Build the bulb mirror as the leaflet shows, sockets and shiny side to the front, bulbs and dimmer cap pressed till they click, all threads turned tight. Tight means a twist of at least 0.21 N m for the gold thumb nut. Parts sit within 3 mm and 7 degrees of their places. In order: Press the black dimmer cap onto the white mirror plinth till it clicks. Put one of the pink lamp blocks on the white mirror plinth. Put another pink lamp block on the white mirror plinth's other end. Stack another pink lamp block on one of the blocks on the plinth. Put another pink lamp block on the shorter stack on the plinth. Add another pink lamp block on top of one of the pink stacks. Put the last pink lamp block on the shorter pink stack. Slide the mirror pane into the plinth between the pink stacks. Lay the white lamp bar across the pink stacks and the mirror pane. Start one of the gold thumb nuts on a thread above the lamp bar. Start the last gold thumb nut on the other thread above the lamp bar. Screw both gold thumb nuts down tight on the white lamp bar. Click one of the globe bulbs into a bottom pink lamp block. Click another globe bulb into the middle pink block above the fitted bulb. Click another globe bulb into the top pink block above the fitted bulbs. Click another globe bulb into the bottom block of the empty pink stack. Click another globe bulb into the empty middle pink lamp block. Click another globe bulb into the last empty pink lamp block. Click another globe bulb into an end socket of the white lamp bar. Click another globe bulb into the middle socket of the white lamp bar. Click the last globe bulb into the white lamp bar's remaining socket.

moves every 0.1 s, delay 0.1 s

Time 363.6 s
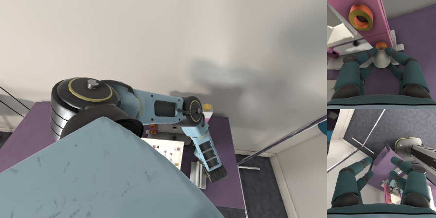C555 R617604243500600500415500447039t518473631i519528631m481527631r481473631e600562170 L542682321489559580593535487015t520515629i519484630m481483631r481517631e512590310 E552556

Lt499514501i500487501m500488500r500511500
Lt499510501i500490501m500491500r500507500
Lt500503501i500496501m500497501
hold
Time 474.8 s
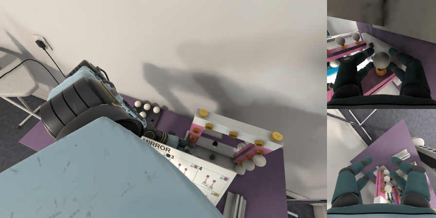C555 R618604244500600499415500447039t518473631i519528631m481527631r481473631e600562170 L526667304582554480452583530028t518522631i519477631m481477631r481523631e435581337 E552556

Lt500495500i500504500m500504500r500496500
Lt500495500i500504500m500499500r500501500
Lt500495500i500504500m500499500r500501500
Lt500495500i500504500
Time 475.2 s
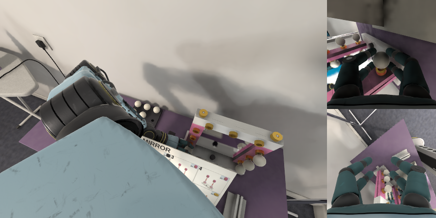C555 R618604244500600499415500447039t518473631i519528631m481527631r481473631e600562170 L526667304582554480452583530017t518516631i519482631m481478631r481521631e435581337 E552556

Lt500495500i500504500
Lt500495500i500504500
Lt500494500i500505500
Lt500494500i500505500
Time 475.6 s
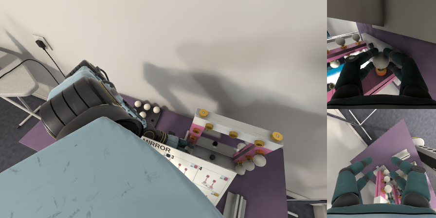C555 R618604244500600500415500447039t518473631i519528631m481527631r481473631e600562170 L526668304582554480452583530008t518510631i519486631m481477631r481522631e435581337 E552556

Li500505500
Li500506500
Lt500497499i500506500
Lt500496498i500504498m500503499r500497499
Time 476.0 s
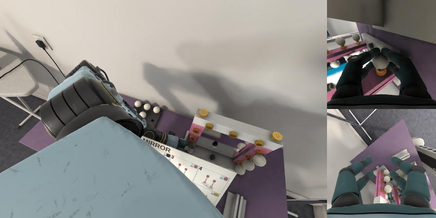C555 R618604244500600500415500447039t518473631i519528631m481527631r481473631e600562170 L526667304582554480452583530001t519507632i519490632m481477631r481522631e435581337 E552556

Lt500492496i500509495m500510497r500491497
Lt500489494i500515492m500516495r500485495
Lt500490495i500514493m500515496
Lt500490495i500515492m500516495r500485495
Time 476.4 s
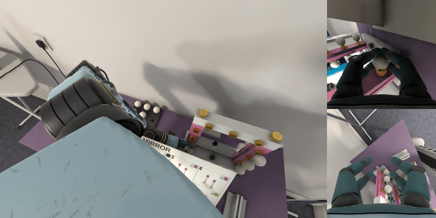C555 R618604244500600500415500447039t518473631i519528631m481527631r481473631e600562170 L526667304582554480452583530000t519504631i519492631m481478631r481520630e435581337 E552556

L499499499r500485495
L498499496499501500500t499490495i500515492
L496498493498502501500t499491496i500513494m500513496r500487496
L495497492496503502500t499493497i500510495m500511497r500490497
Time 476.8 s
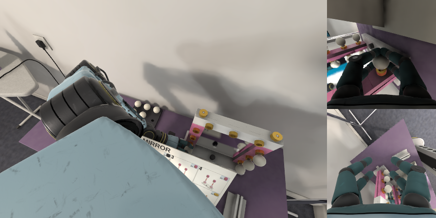C555 R618604244500600500415500447039t518473631i519528631m481527631r481473631e600562170 L526667304581554480452583530000t519504630i519492631m481479631r481520630e435581337 E552556

L495497492494504502500
L496497493494504502500
L496498493494504503500i500511495
L496498493494503503500
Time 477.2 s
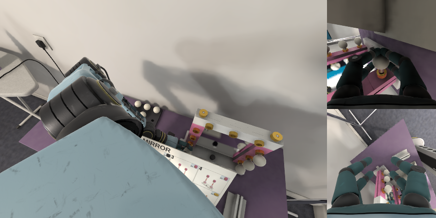C555 R618604244500600500415500447039t518473631i519528631m481527631r481473631e600562170 L524667301579555473451583527000t519504630i519492631m481478631r481520630e435579338 E552556

L496498494494503503500
hold
L498499498
hold
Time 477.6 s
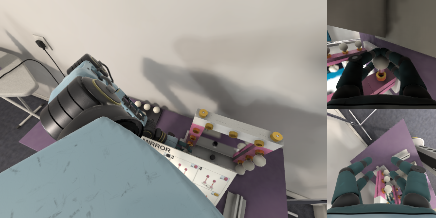C555 R618604244500600500415500447039t518473631i519528631m481527631r481473631e600562170 L523666299576556467449583523000t519504630i519492631m481478631r481520630e437577340 E552556

hold
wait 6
L501500501501499499500
L503500504502497499500
L504501506503496499500
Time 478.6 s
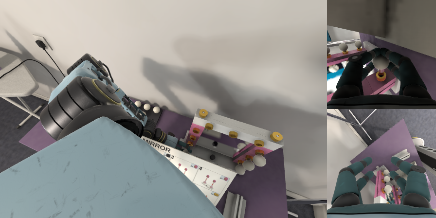C555 R618604244500600499415500447039t518473631i519528631m481527631r481473631e600562170 L523666299576556467450583523000t519504630i519492631m481478631r481520630e437577340 E552556

L505501507503495499500
L504501507503496499500
L503501506503496499500
L502500504
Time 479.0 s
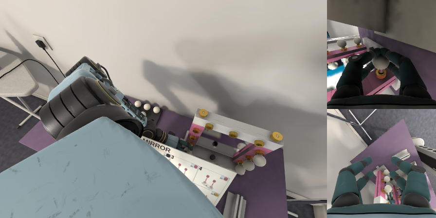C555 R618604244500600500415500447039t518473631i519528631m481527631r481473631e600562170 L525667302578556473449583524000t519504630i519492631m481478631r481520630e436579338 E552556

hold
Li500512495m500512496r500489497
Li500511495
hold
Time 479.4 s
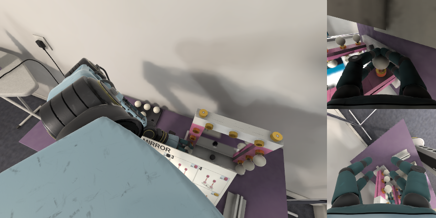C555 R618604244500600499415500447039t518473631i519528631m481527631r481473631e600562170 L525667303579556475449583524000t519504630i519492631m481478631r481520631e435579338 E552556

Lm500511497
hold
L500500501
L501500503
L502500504r500490497
hold
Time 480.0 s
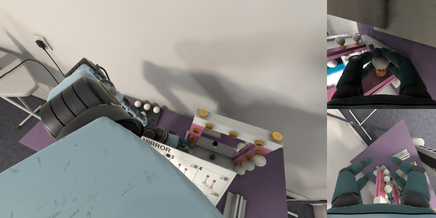C555 R618604244500600500415500447039t518473631i519528631m481527631r481473631e600562170 L526667303579556475449583524000t519504630i519492631m481478631r481520631e435579338 E552556

hold
hold
Li500512495m500496500r500504500
Lr500503500
Lm500496500r500503499
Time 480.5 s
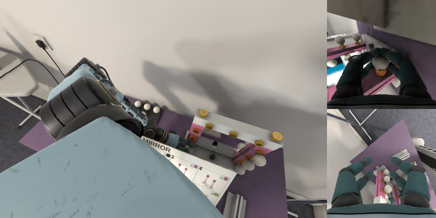C555 R618604244500600500415500447039t518473631i519528631m481527631r481473631e600562170 L526667304579556475449583524000t519504630i519492631m481477631r481521631e436579338 E552556

Lm500497500r500503499
Lm500499500r500504500
L500499501t500493497r500503501
Lm500501500r500501501
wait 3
L501499502
L502499503
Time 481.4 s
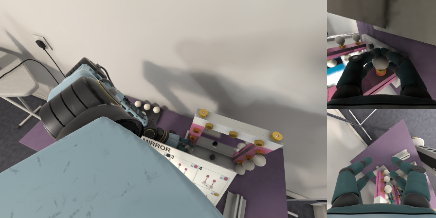C555 R618604244500600500415500447039t518473631i519528631m481527631r481473631e600562170 L526667304579556475449583524000t519504631i519492631m481474631r481525631e436579338 E552556

L502500505
L502500506
L503500507
L504500508i500507497
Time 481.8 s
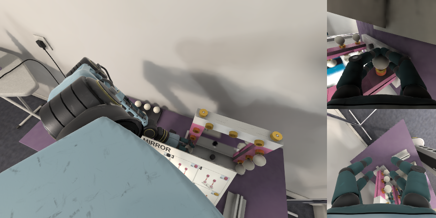C555 R618604244500600500415500447039t518473631i519528631m481527631r481473631e601562171 L526667305579556475449583524000t519504631i519492631m481474631r481525631e436579339 E552556

L504499509
hold
hold
hold
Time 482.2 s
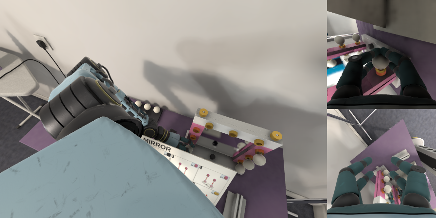C555 R618604244500600500415500447039t518473631i519528631m481527631r481473631e601562172 L527667306579556474449583524000t520503630i519491631m481474631r481525631e437579340 E552556

L500499502i500505498
L498499496
L497499496
L498500497500499499500
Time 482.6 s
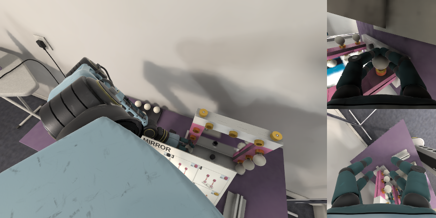C555 R618604244500600500415500447039t518473631i519528631m481527631r481473631e601562171 L526667304579556475449583524000t519503630i519491631m481474631r481525631e436579338 E552556

hold
L499499498
L499499498
hold
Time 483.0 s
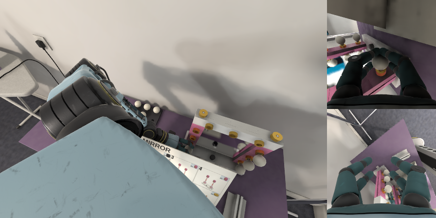C555 R618604244500600500415500447039t518473631i519528631m481527631r481473631e600562170 L526667303580555476450583524000t519502630i519490631m481474631r481525631e435580338 E552556

hold
hold
L500500501t500520501i500486500m500502500r500499500
L501500503t500525501i500483500m500499500r500502500
L501500504i500484500m500498500
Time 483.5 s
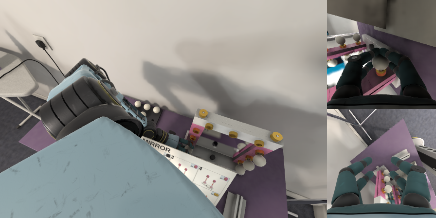C555 R618604244500600499415500447039t518473631i519528631m481527631r481473631e600562170 L526667303580555476450583523000t519505630i519489631m481475631r481525631e435580337 E552556

hold
L500499501
hold
hold
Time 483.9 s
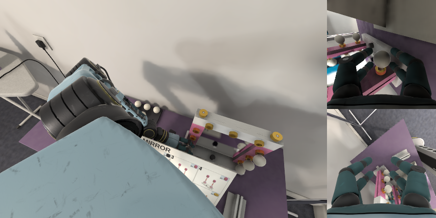C555 R618604243500600499415500447039t518473631i519528631m481527631r481473631e600562170 L526667305580555476450583523038t519527631i519473631m481473631r481527631e435579338 E552556

hold
L499501498504503499500t500495500i500505500m500505500r500495500
L499503497507505498500
Lt500495500i500505500m500505500
L499501498t500495500i500505500m500505500r500495500
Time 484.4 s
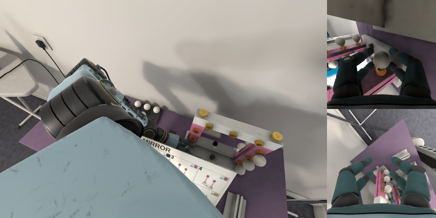C555 R618604243500600499415500447039t518473631i519528631m481527631r481473631e600562170 L526667304580555475452583529030t519523631i519477631m481477631r481523631e435580338 E552556

Lt500495500i500505500m500505500r500496500
Lt500495500i500505500m500502500r500496500
Lt500495500i500505500m500499500r500501500
Lt500495500i500505500
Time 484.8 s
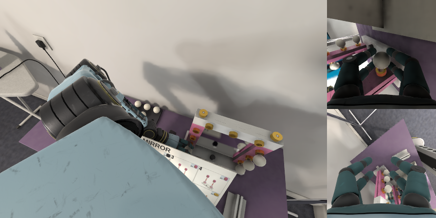C555 R618604244500600500415500447039t518473631i519528631m481527631r481473631e600562170 L526668304580555475452582531019t519517631i519482631m481479631r481521631e435580337 E552556

Lt500495500i500505500
Lt500495500i500505500m500501500
Lt500495500i500505500
Lt500494500i500506500
